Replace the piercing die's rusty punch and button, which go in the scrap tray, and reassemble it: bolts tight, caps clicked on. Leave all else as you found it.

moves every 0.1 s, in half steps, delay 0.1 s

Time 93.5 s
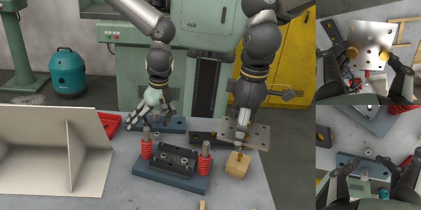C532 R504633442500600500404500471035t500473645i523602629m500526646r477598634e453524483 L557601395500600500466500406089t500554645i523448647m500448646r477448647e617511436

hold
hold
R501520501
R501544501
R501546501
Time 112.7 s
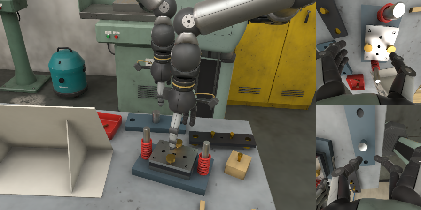C532 R507622465501600500506500600027t500476645i523602630m500522647r477601631e455503494 L520619414500600500465500406105t500563645i523440646m500440646r477440646e588522433

hold
L501502501t500496500i500505500m500504500r500505500
L501506501t500493500i500508500m500508500r500509500
L501508501t500490500i500511500m500511500r500511500
L501508501t500490500i500511500m500511500r500512500
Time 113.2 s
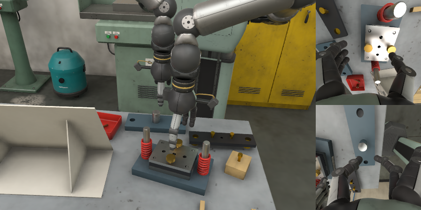C532 R508622465501600500506500600027t500476645i523602630m500522647r477601631e455503494 L520620414500600500465500406095t500559645i523446646m500445646r477446646e588523433

L501508501t500492500i500511500m500511500r500512500
L500510503t500493500i500511500m500511500r500512500
L499510501t500493500i500512500m500512500r500511500
L501510501t500492500i500512500m500512500r500511500
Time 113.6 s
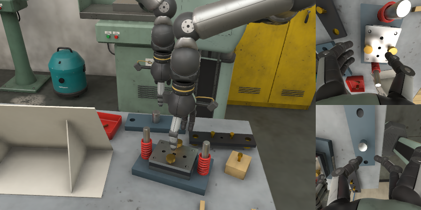C532 R508622465501600500506500600027t500476645i523602630m500522647r477601631e455503494 L520623414500600500465500406073t500550645i523459646m500459646r477460646e587524432

L501508501t500491500i500512500m500512500r500512500
L503508503t500490500i500510500m500510500
L501510501t500490500i500504500m500505500r500504500
L501510501t500489500i500503500m500504500r500503500
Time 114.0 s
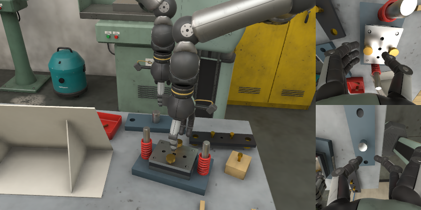C532 R508622465501600500506500600027t500476645i523602630m500522647r477601631e455503494 L520625414500600500465500406051t500540645i523472646m500472646r477472646e587526432

L501508501t500488500
L501508501t500490498i500506499m500506499r500506499
L501506501t500499500i500500501m500501500r500500501
L501506501t500499501i500500501r500500501
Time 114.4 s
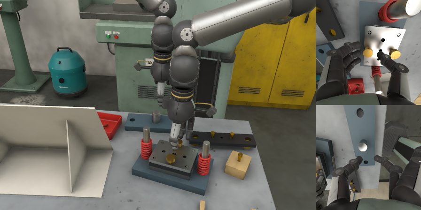C532 R508622465501600500506500600027t500476645i523602630m500522647r477601631e455503494 L520627414500600500465500406035t500528644i523476646m500476646r477476646e587527432

Lt500495500i500502500m500501500r500501500
Lt500480494i500510497m500509498r500510497
Lt500499500i500499500m500499500r500499500
Li500497501
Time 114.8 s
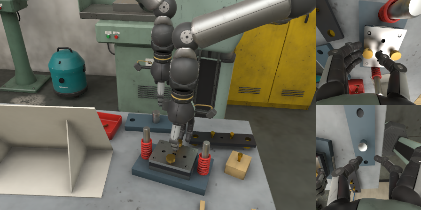C532 R508622465501600500506500600027t500476645i523602630m500522647r477601631e455503494 L520628414500600500465500406023t500520643i523480645m500479646r477480645e587527432

L495498506t500509502m500495501
L467498521t500505501
L441498530t500502500i500499500m500499500
L448498504
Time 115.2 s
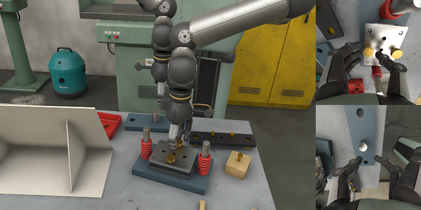C532 R508622465500600500506500600027t500476645i523602630m500522647r477601631e455503494 L515628417500600500465500406035t500527645i523475647m500474646r477475646e581528433

L476498470
L533498457e515496495
L582498460
L602498465
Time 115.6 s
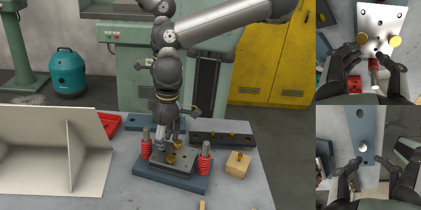C532 R507622465501600500506500600027t500476645i523602630m500522647r477601631e455503494 L514628412501600500465501406035t500527644i523465648m500474646r477475646e583528433

L588500480i500510498
L533500527i500503499m500508499
L475498566m500503500r500507499
L428498562i500499500m500501500r500503499
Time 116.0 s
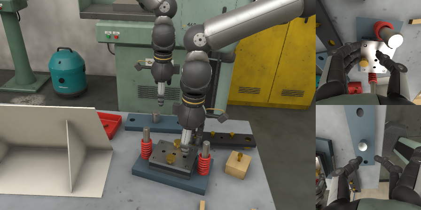C532 R508622465500600500506500600027t500476645i523602630m500522647r477601631e455503494 L525628413499600500466500406035t500527644i523476646m500475646r477473647e590527431

L409498526r500501500
L429500492t500496500
L473498462t500498500
L534498453e518496495
